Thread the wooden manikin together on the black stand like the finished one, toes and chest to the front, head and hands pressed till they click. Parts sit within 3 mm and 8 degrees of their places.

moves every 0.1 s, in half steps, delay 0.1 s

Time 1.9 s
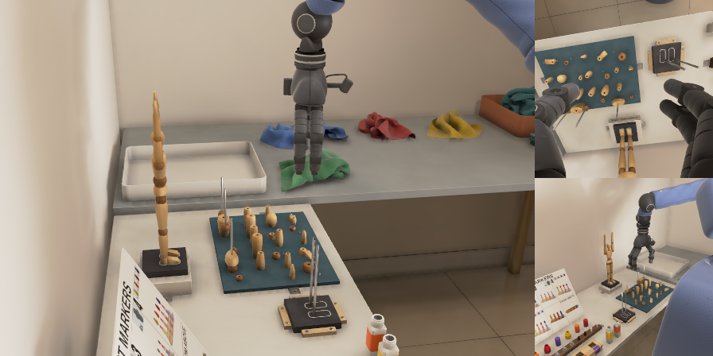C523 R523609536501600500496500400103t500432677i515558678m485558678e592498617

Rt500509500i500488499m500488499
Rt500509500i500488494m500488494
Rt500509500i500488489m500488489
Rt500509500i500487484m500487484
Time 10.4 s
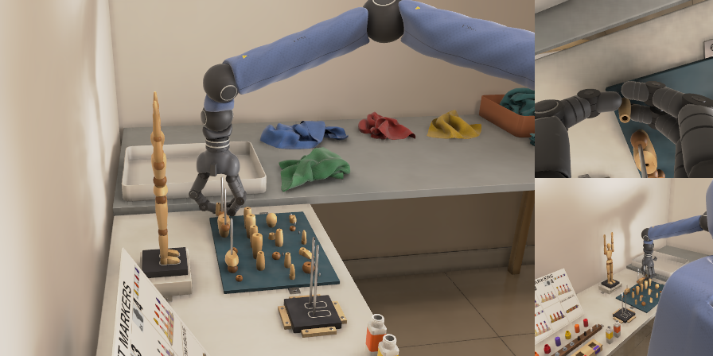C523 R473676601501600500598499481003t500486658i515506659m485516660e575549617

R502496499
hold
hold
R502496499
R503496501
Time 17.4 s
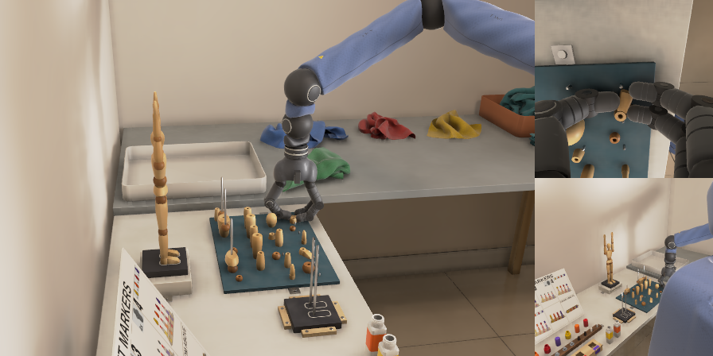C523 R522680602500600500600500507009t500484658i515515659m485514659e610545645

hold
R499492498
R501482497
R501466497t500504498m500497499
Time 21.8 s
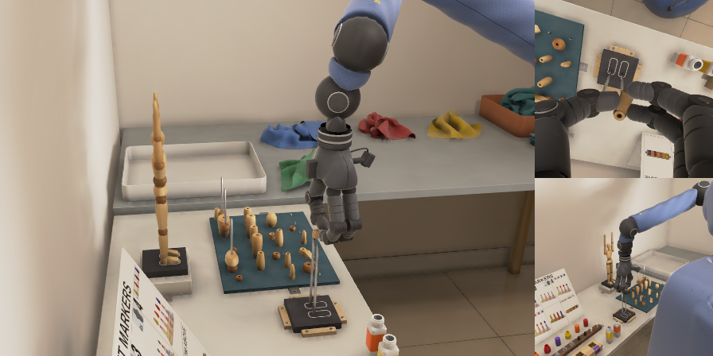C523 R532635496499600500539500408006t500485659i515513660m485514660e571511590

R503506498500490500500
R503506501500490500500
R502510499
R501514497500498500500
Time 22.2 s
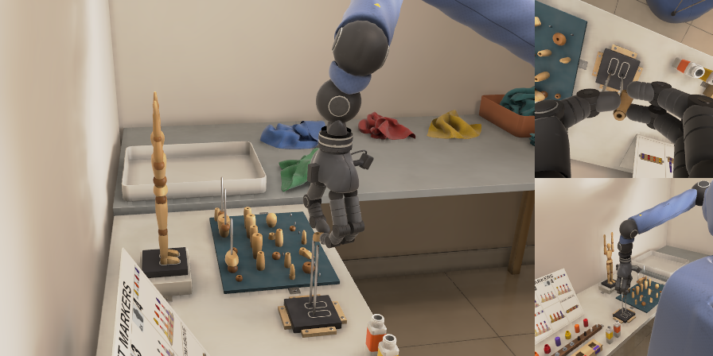C523 R532637496499600500545500411006t500485659i515513660m485514660e571512590

R502510496
hold
R502498499
R502498499
hold
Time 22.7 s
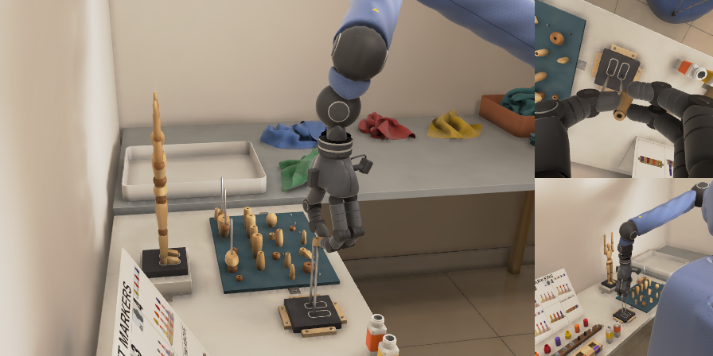C523 R532638496499600500545500411006t500485659i515513660m485514660e570513590

R501504497
R502508499
R502512499
R502514499
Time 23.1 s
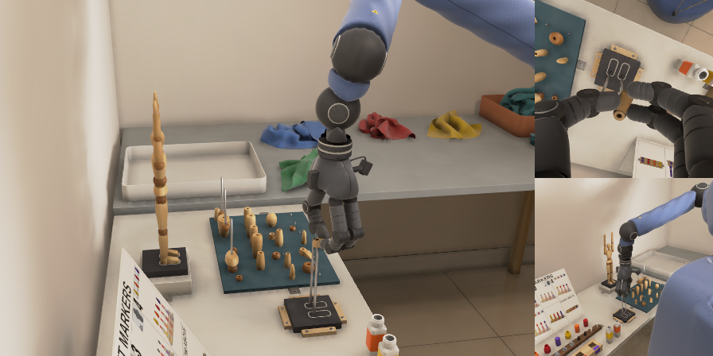C523 R532639496499600500545500411006t500485659i515513660m485514660e570515590

R501526497
R501538497
R501550497t500504497
R499552498t500505497i500498499m500495498e484532498
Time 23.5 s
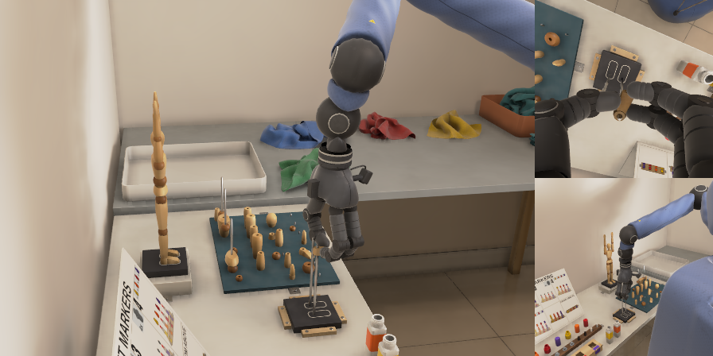C523 R532646496499600500545500411006t500485659i515513660m485514660e567520590

R498550497
R501548497t500505497
R501546497
R501540497
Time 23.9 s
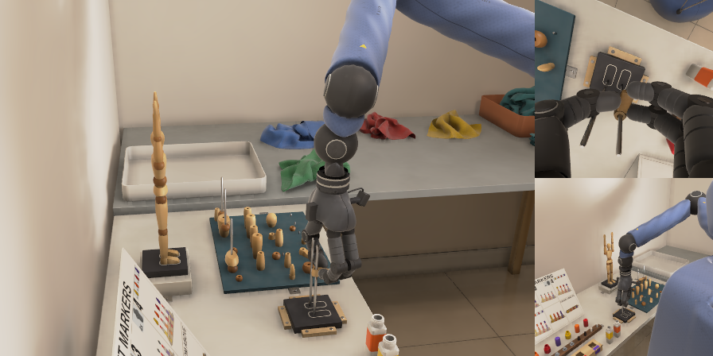C523 R532657496499600500545500411006t500485659i515513660m485514660e563527589

R501530497
R498518497
R498508497
Rt500504497m500496498
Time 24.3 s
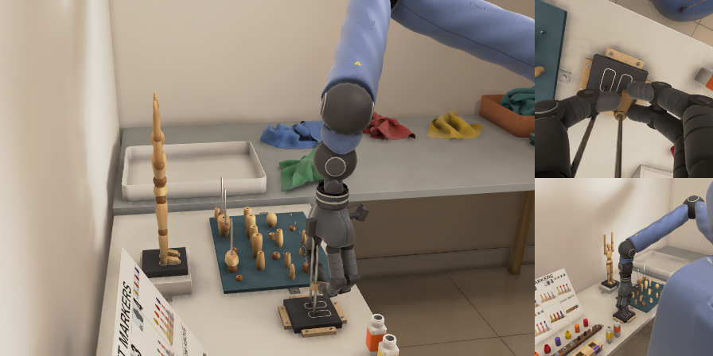C523 R532663496499600500545500411006t500485659i515513660m485514660e562530589

Rt500501499i500500499m500498499
Rt500499500i500501500m500501500
Rt500498500i500502500m500502500
R501498497t500496500i500504500m500503500
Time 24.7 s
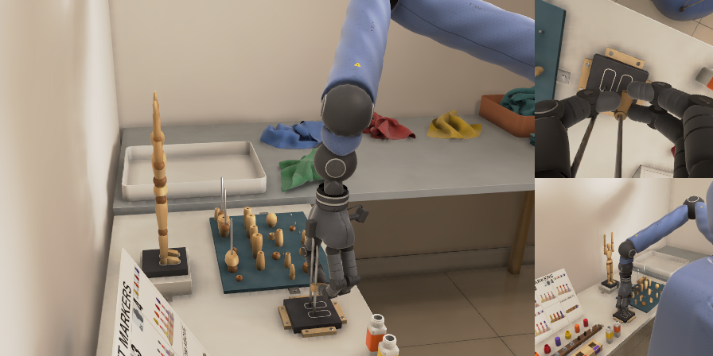C523 R532664496499600500545500411007t500484659i515513660m485515660e562530589

Rm500503500
Rt500496501i500503500m500502500
Rt500497501
Rt500494501i500504500m500503500
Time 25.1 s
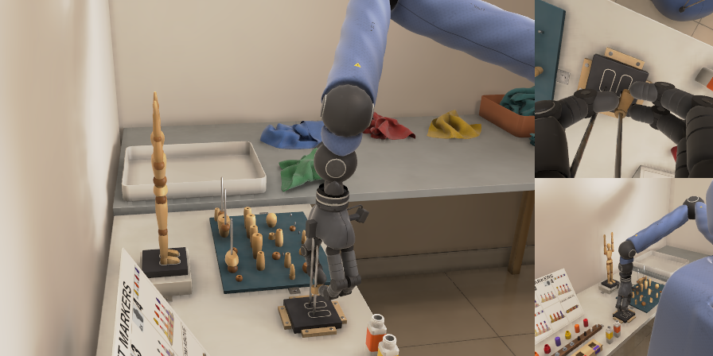C523 R532664496499600500545500411013t500482658i515517660m485518660e562530589

R503498501t500493501i500504500
R506498501
R506498501t500496500
Rt500500499
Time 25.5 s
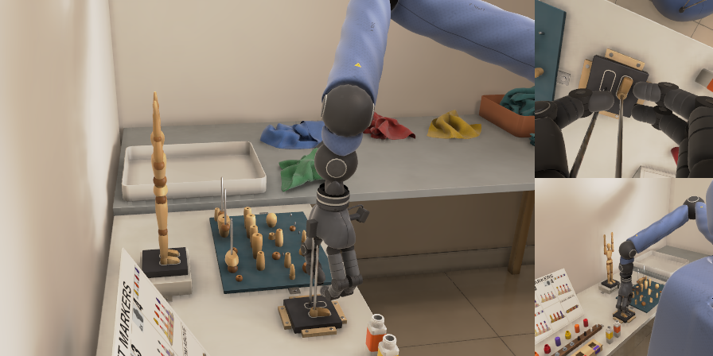C523 R533664497499600500545500411023t500475659i515520660m485521661e562530590

Rt500502499
hold
R502494496t500502500
R502478496e506484498
R502458499
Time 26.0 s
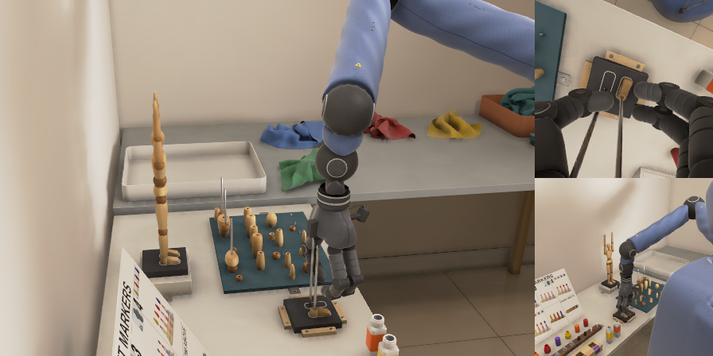C523 R533663497499600500545500411022t500477658i515521660m485521661e563529589

R502432499
R502412499
R502406499500498500500e531442506
R501412502502494499500t500503500i500498500m500498499e531444506
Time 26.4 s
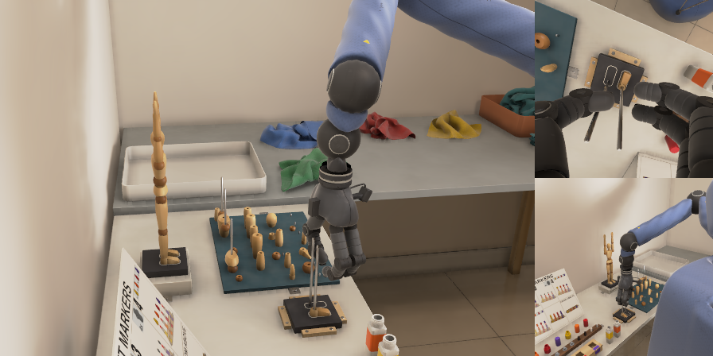C523 R533648497499600500545500411021t500477658i515521660m485521661e569518591

R498432508502484499500t500501500i500499500e527458508
R494458519502470499500t500502500i500498500e525474515
R488480532502454499500e522486521
R487498538502444499500m500499500e519492524
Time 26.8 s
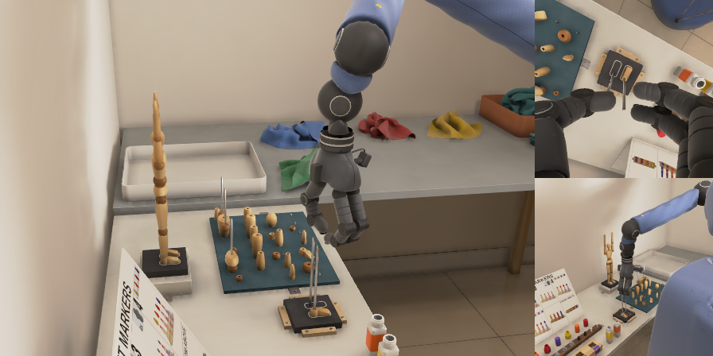C523 R532635500499600500560500420018t500479658i515519660m485519660e574510594

R485510542500436500500e517498525
R485516542500436500500t500503499i500498499m500497499
R486522543501436502500t500501500i500499500m500500501
R485528546503436501500
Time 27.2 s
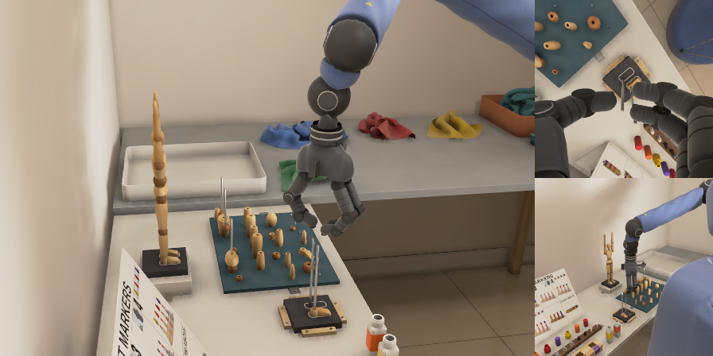C523 R529638510500600499590500456015t500481658i515518660m485518659e578510599

R486530543503436501500t500499501i500501501m500501501e507508517
R486532543500434500500e508506516
R486534543500434500500
R486536543501436502500
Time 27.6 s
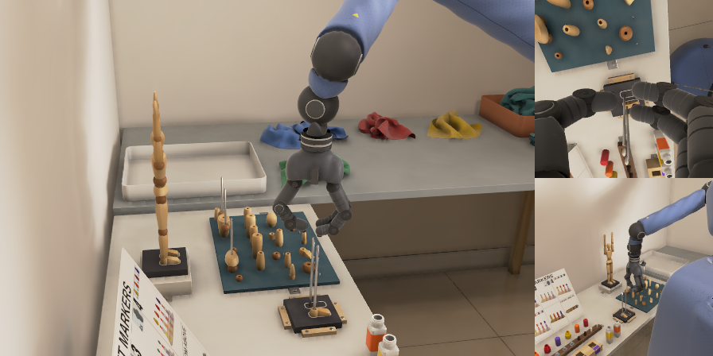C523 R525646520501600499600499503016t500481659i515518660m485518660e579512603

R484540545501434502500
R486542543501434502500e502514513
R487544545501434502500e501510509
R486546543501436502500e498538526
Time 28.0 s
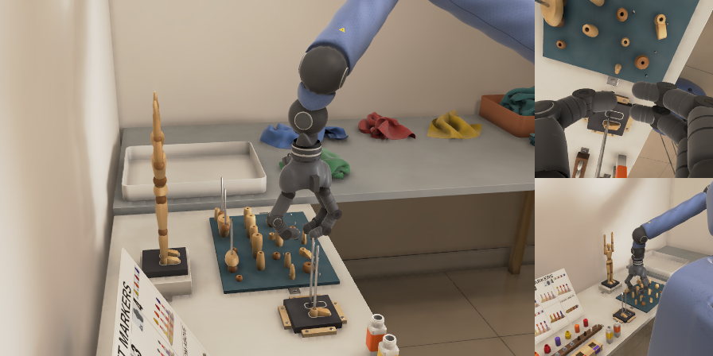C523 R522655530501600500586500551016t500480659i515519660m485518660e580514605

R486546541501440502500e496560537
R488548539501444502500e496550527
R491540530501456502500e496544522
R496528515501472502500e497548524
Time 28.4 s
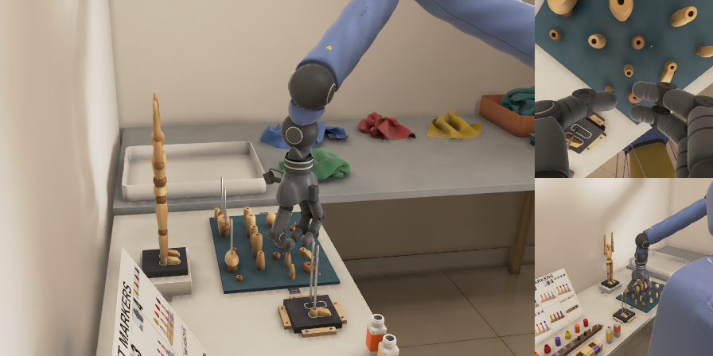C523 R519666539500600500557500582016t500480659i515519660m485518660e579524611

R499516506501486502500e498538518
hold
R501496497
hold
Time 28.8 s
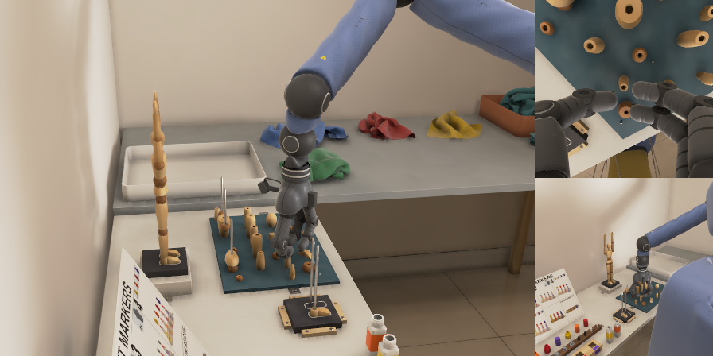C523 R518669541500600500549500587016t500480659i515519660m485518660e579528613

R502500499
R499512498
R499526498
R499536498
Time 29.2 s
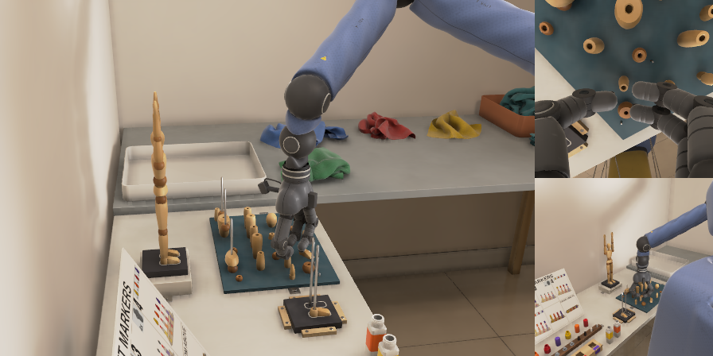C523 R518671541500600500549500587016t500480659i515519660m485518660e578531613

R499534498
R501528497
R502516499500500500500
R503506498
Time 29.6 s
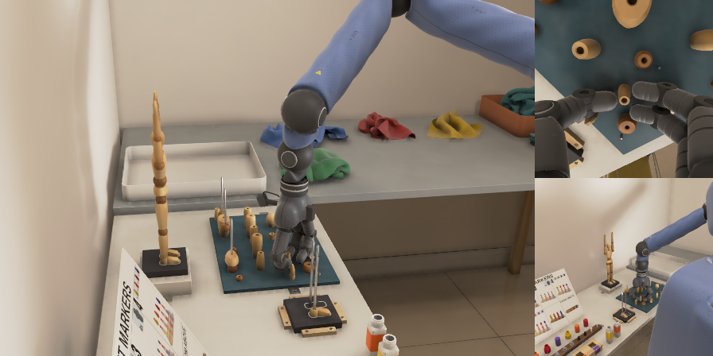C523 R518678541500600500549500587016t500480659i515519660m485518660e576535613

hold
hold
Rt500504500i500495500m500495500
Rt500505500
Rt500505500i500495500m500495500
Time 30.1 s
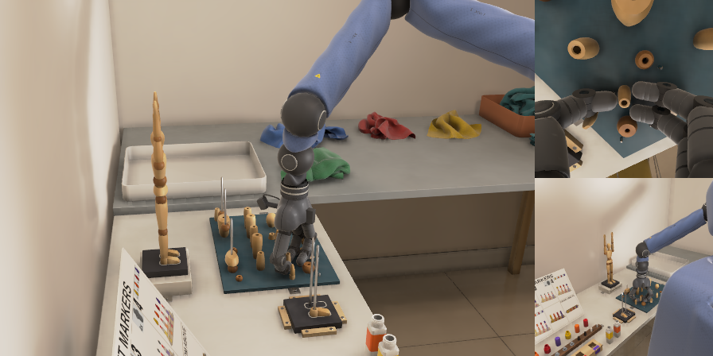C523 R518679541500600500549500587012t500482659i515517660m485517661e576535613

Rt500501500i500499500m500494500
Rt500498500m500495500
Ri500500499m500494499
Rt500501499i500498499m500500499
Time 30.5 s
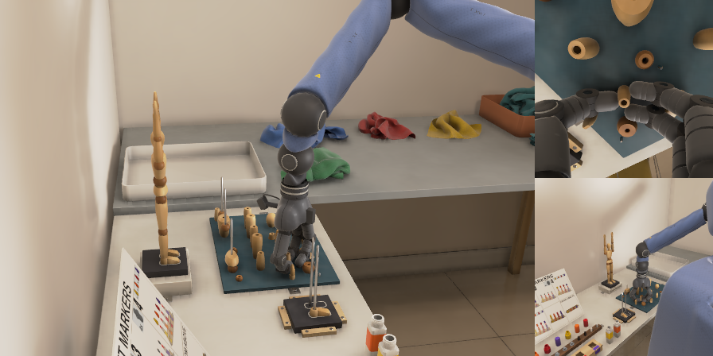C523 R518679541500600500549500587007t500483659i515515661m485510661e576535613

Rt500504498i500497498m500500498
Ri500496498m500500499
hold
hold
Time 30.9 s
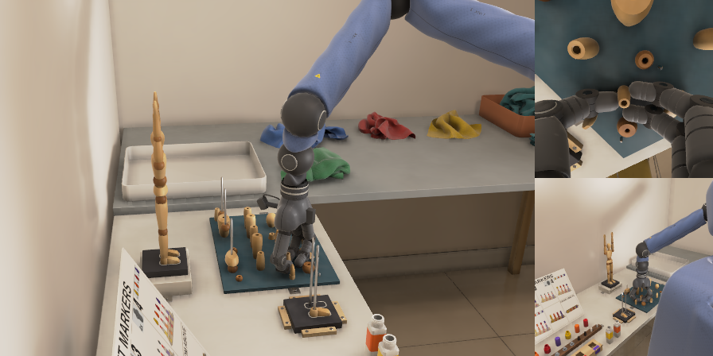C523 R518679541500600500549500587005t500484658i515515660m485509659e576535613

R502488499
R502476499
R501462497
R497454492
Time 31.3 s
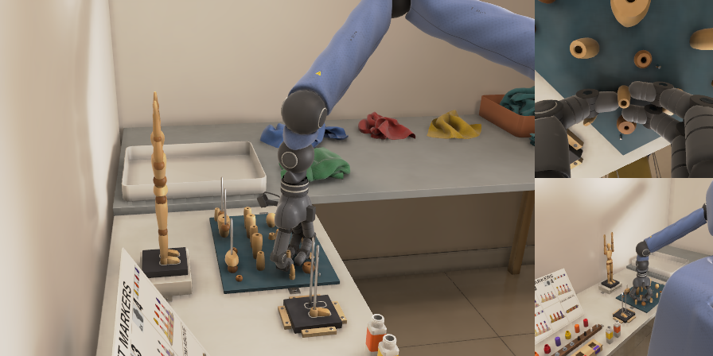C523 R518676541500600500549500587005t500484658i515515660m485509659e577533614

R490454475e495474482
R482466456e479482466
R469480429e459494443
R463496409
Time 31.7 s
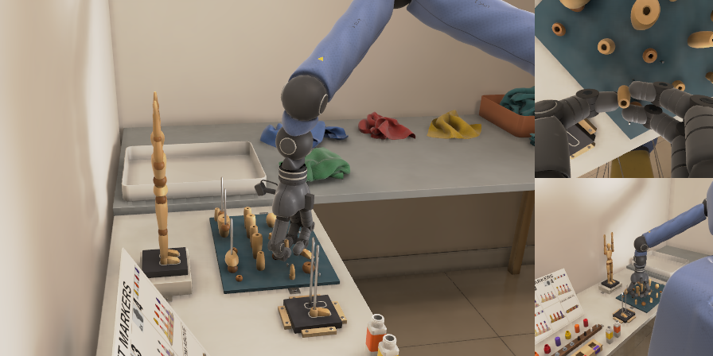C523 R515668535500600500549500587005t500484658i515515660m485509659e573528606

R459508400
R460518402
R461526408
R465530417e452530426
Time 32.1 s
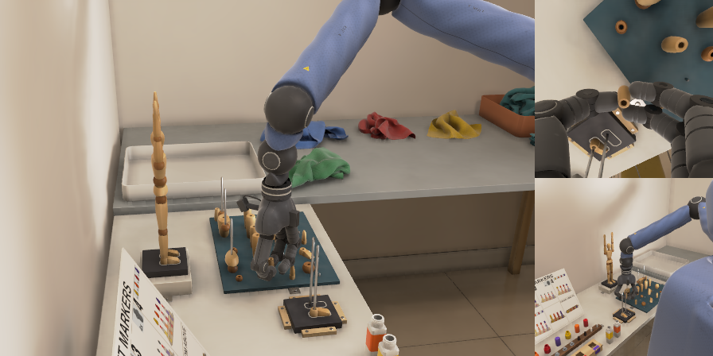C523 R506671514501600500549499587005t500484658i515515660m485509659e561533589

R476530439
R486524461
R495514482
hold
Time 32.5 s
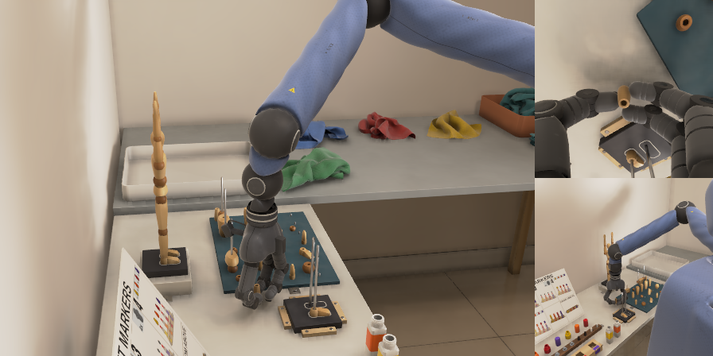C523 R501677503501600500549499587005t500484658i515515660m485509659e555537580

hold
hold
R501508497
R502518496
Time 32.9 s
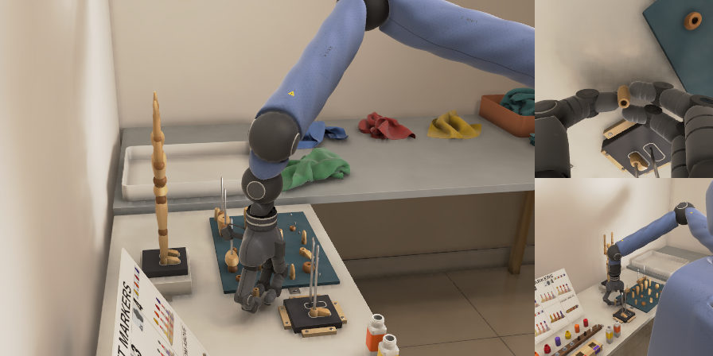C523 R501678502500600500549500587005t500484658i515515660m485509659e555538580

R503518498499500503500
R502512499
hold
Rt500502499i500497499
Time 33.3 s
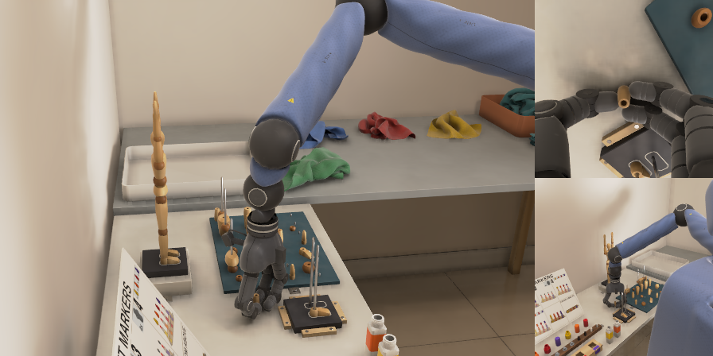C523 R501681502499600500549501587005t500484658i515515660m485509659e555540580

Rt500501500i500499500
R501498497t500499500i500501500m500501500
Rt500498500i500502500m500503500
Rt500496500i500504500m500504500
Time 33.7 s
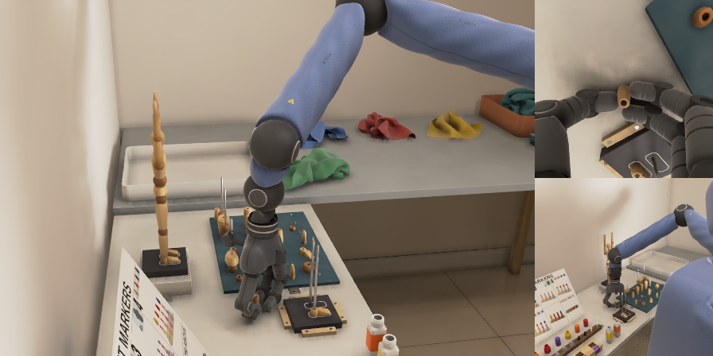C523 R501681502499600500549501587006t500484658i515516660m485509659e555540580

Rt500496500i500504500m500504500
Ri500502500m500505500
Rt500499500m500506501
hold
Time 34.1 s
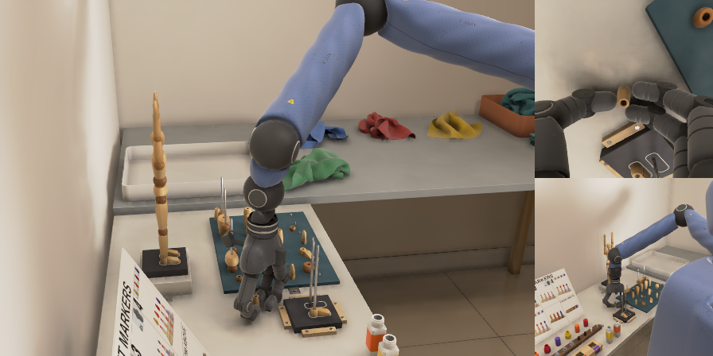C523 R501681502499600500549501587014t500480658i515519660m485514659e555540580

hold
hold
hold
R502480499
R503460501t500498500i500502500m500503500
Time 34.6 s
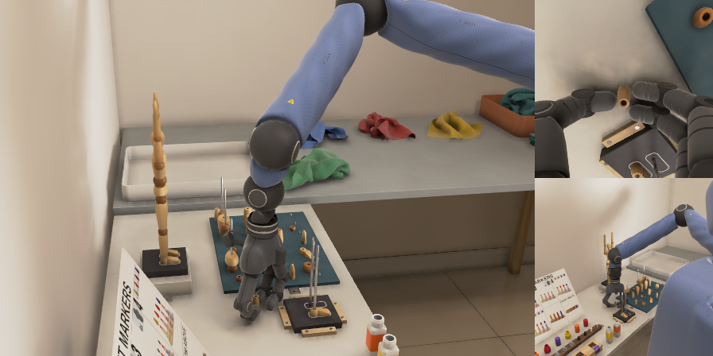C523 R501681502499600500549501587016t500480658i515519660m485518660e555539581

R510442510500502500500
R516438528502504499500
R529444553502508499500
R541458571499510498500e546472568
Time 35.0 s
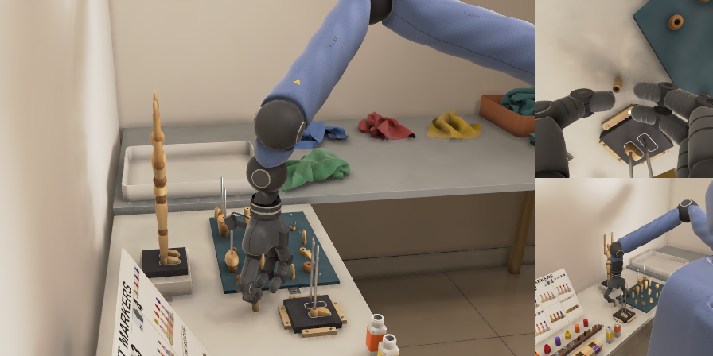C523 R503670507499600500551500586020t500478658i515521660m485520660e561531588

R547472584499512498500
R548486586501512497500
R548498586501512497500
R550506587502512499500e552506576
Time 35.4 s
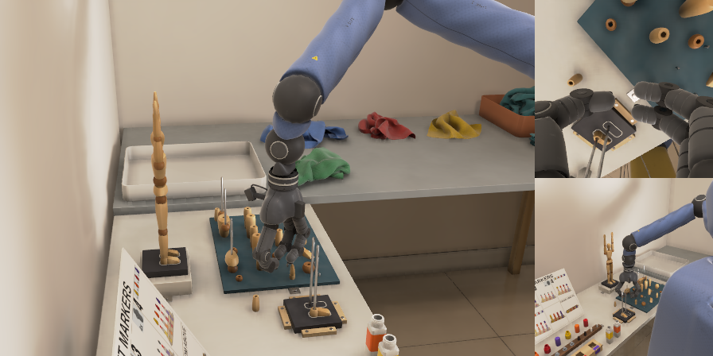C523 R513665525499600500558501581020t500478658i515521660m485521660e573529605

R550510587502512499500e553506571
R547514584502510499500e553510568
R545520581502510499500e551518564
R539522568502510499500e544518555
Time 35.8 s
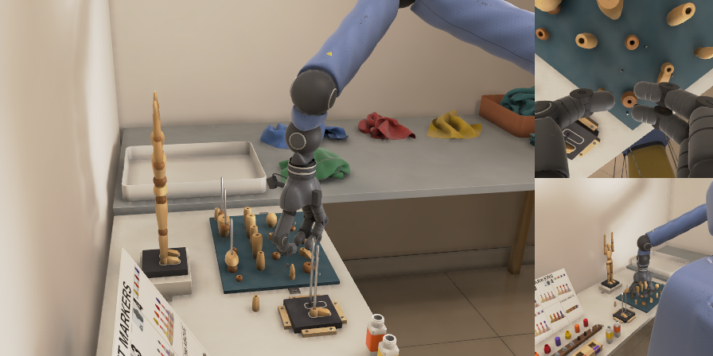C523 R524668544500600500565500576020t500478658i515521660m485521660e585530621

R528524549501508497500
R517520529
R509510513500502500500
hold
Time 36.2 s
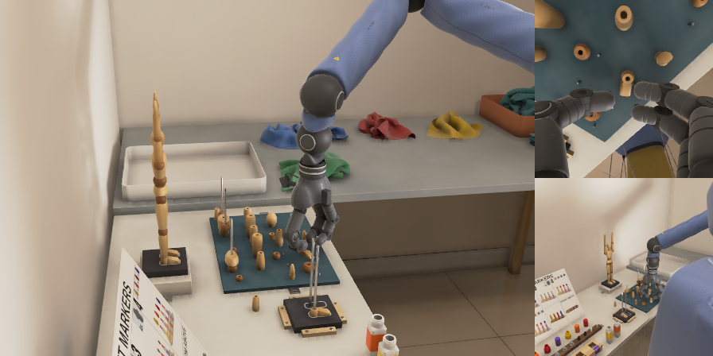C523 R529673554501600500568500573020t500478658i515521660m485521660e590533627

hold
hold
R501508497503500501500
R500520500
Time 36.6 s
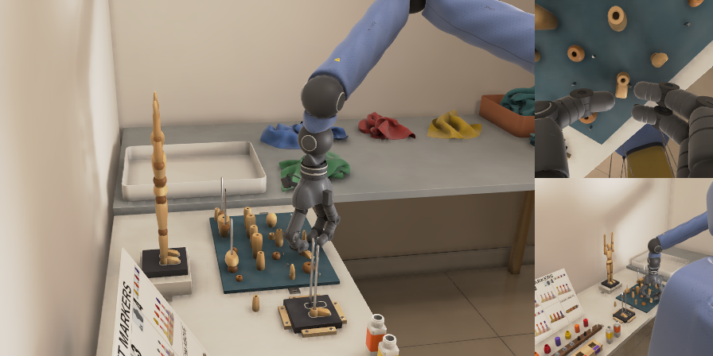C523 R529673554500600500569500573020t500478658i515521660m485521660e589534626

R500526500
R502522499
R502516499
R501510497
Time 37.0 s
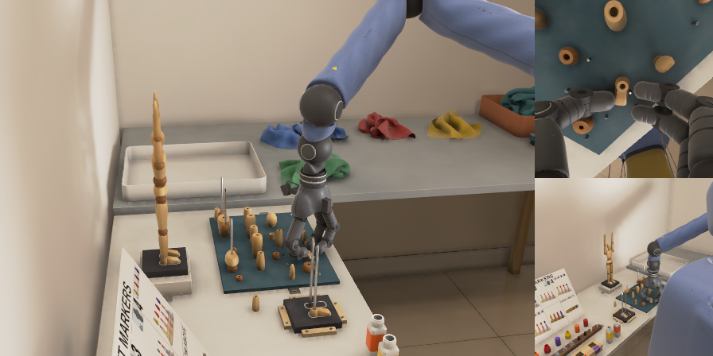C523 R529679555500600501569499573020t500478658i515521660m485521660e588537626

R501504497
hold
Rt500505501i500496501m500497501
Rm500496501
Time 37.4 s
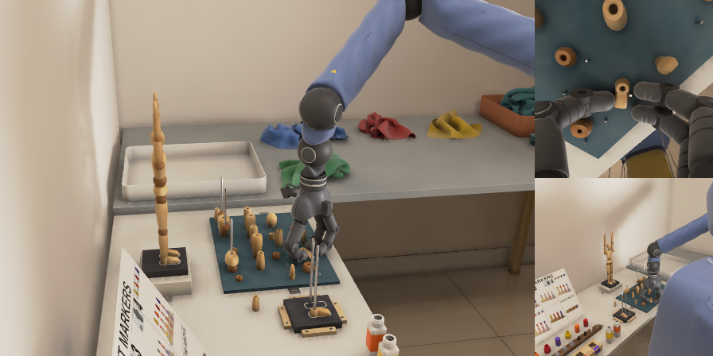C523 R529680555500600501569499573020t500478658i515521660m485521659e587538626

Rt500505500i500495500
Rt500499500i500495500m500495500
Ri500495500m500495500
Ri500501500m500495500
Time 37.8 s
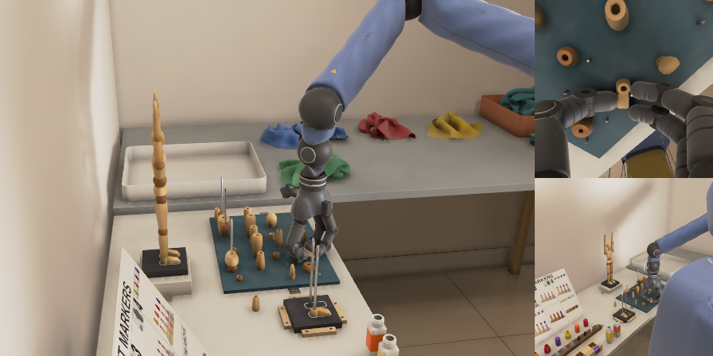C523 R529680554500600501569499573012t500481658i515516660m485516660e587538626

Ri500501500m500495500
Rm500495500
Rt500502500i500498500m500501500
Rt500504499i500496499m500499499
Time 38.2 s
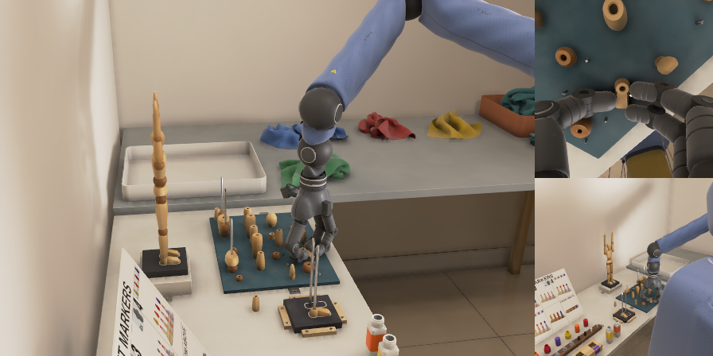C523 R529680554500600501569499573012t500480658i515516660m485512660e587538626

Rt500505498i500495499m500498499
R502502499
hold
Rm500497499
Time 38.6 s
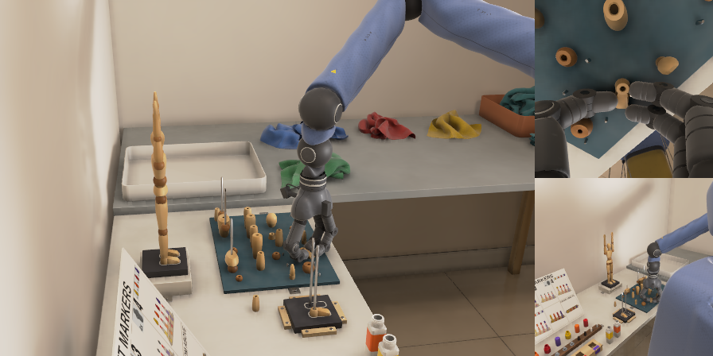C523 R529680554500600501569499573010t500481658i515515660m485513659e587538626

hold
R502500499
R502492499
R502480496
R503466486500494500500e502476492
R503454472500486500500t500505498i500496498m500495498e496468483
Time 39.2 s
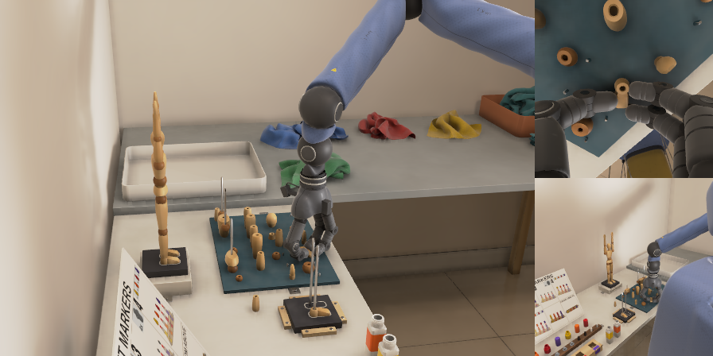C523 R529677554500600501568500573010t500481658i515514660m485513660e588535626

R502440450502476499500
R502430436502468499500
R503422426500464500500
R503422423500462500500e486444454
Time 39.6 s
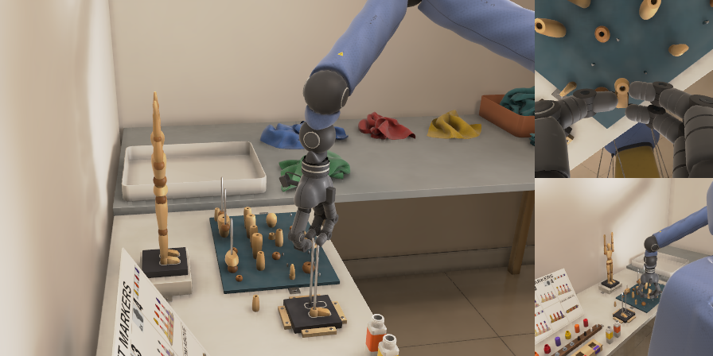C523 R529664543500600501553499585010t500481658i515514660m485513660e585525618

R504424420500460500500
R502428421502462499500
R503432423501462497500
R503436423499462498500
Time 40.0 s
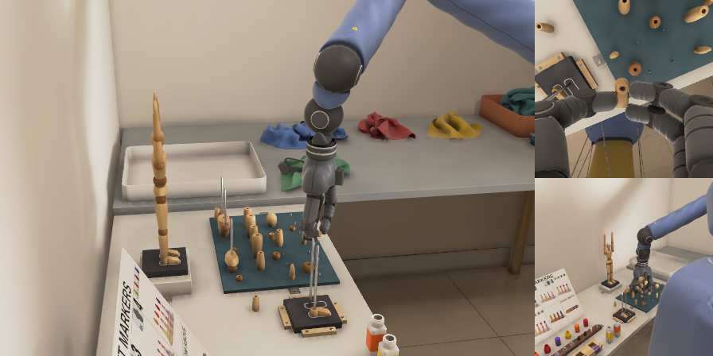C523 R530649527500600502527499596010t500481658i515514660m485513660e582513606

R502438421500462500500
R503442423500462500500e488456443
R502454428500464500500
R503468437500468500500
